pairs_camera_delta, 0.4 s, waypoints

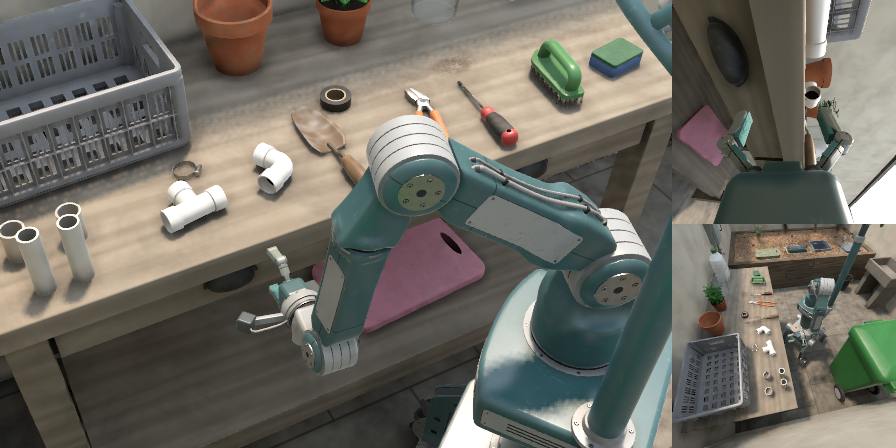R -105 73 1391, -48 -55 68, 1 -78 -62, 70. Base. Camera 1181, 1 -70 -71

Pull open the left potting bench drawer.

position x=-43 y=+56 z=+49 rotation rx=+17.2 ry=-3.1 rz=+5.5
